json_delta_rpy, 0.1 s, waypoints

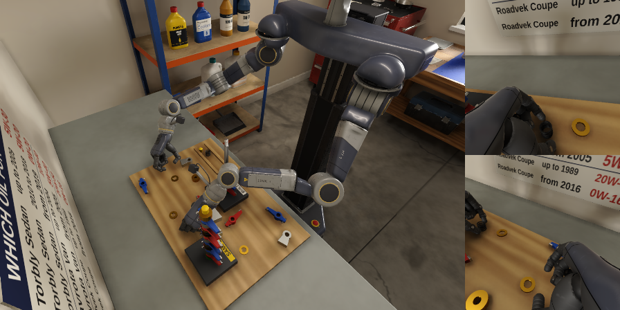R 579 -205 55, -8 46 -88, 98 18 0, 22, tips 16 21 107, 17 73 108, 6 43 74, -10 40 66, -22 39 59. L 647 27 32, 23 -41 -88, -87 -50 0, 20, tips 14 -22 124, 15 -72 125, 6 -44 74, -10 -40 66, -21 -39 60. Base. Camera 792 462 808, -43 -55 -72, -79 61 1

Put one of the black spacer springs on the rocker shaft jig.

{"right": {"position": {"x": -0.5, "y": -0.4, "z": -0.6}, "thumb": {"thumb_x": 0.9, "thumb_y": 0.5, "thumb_z": -0.2}, "index": {"index_x": 0.1, "index_y": 0.1, "index_z": 0.5}, "middle": {"middle_x": 0.0, "middle_y": 0.1, "middle_z": -0.9}, "little": {"little_x": 0.2, "little_y": -0.1, "little_z": 0.0}}, "left": {"position": {"x": 0.3, "y": 0.1, "z": 0.0}, "rotation": {"roll": 0.0, "pitch": -0.1, "yaw": -0.1}, "grip": 0.15, "thumb": {"thumb_x": 1.0, "thumb_y": -5.0, "thumb_z": 0.0}, "index": {"index_x": 0.0, "index_y": 4.0, "index_z": 0.0}, "middle": {"middle_x": -0.1, "middle_y": 0.5, "middle_z": -0.4}, "ring": {"ring_x": 0.0, "ring_y": -0.1, "ring_z": -0.1}, "little": {"little_x": 0.2, "little_y": 0.1, "little_z": 0.1}}, "base": {"forward": 0.3, "left": -0.5, "turn_left": 0.0}}
